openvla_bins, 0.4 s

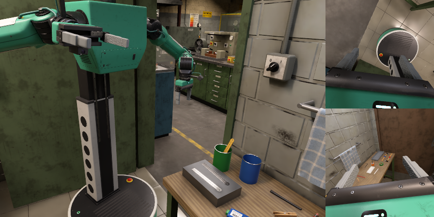R -127 -149 494, 83 33 -44, -53 24 -81, 106. L 118 -48 1254, -3 94 35, -64 25 -73, 97. Base. Camera 578, 3 -93 -35

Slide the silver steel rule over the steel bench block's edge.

142 161 170 164 127 125 200 135 156 76 117 102 120 178 128 128 128
